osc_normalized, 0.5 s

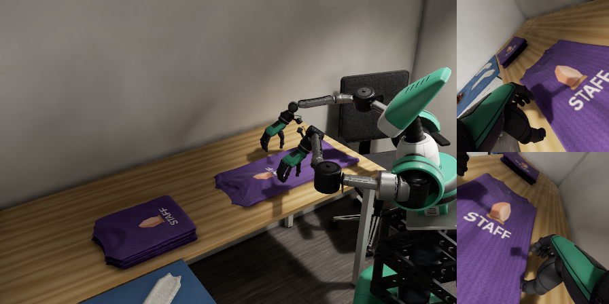R 706 -260 65, 0 0 -100, 77 63 1, 64, tips 15 7 125, 21 86 125, 4 86 125, -12 87 122, -27 89 109. L 572 -15 78, 1 1 -100, -78 -63 -2, 64, tips 15 -7 124, 21 -86 125, 4 -86 126, -12 -86 122, -28 -89 109. Base. Camera 209 1681 1209, 31 -81 -50, -94 -33 -4

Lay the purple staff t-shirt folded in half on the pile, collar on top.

[0.004, 0.077, -0.080, 0.002, -0.006, 0.236, -0.33, 0.000, 0.000, 0.000, 0.000, 0.000, 0.000, 0.000, 0.000, 0.000, 0.000, 0.000, 0.000, 0.000, 0.000, 0.000, -0.189, -0.382, -0.143, -0.009, -0.001, 0.231, -0.34, 0.000, 0.000, 0.000, 0.000, 0.000, 0.000, 0.000, 0.000, 0.000, 0.000, 0.000, 0.000, 0.000, 0.000, 0.000, 0.000, 0.000, 0.000]
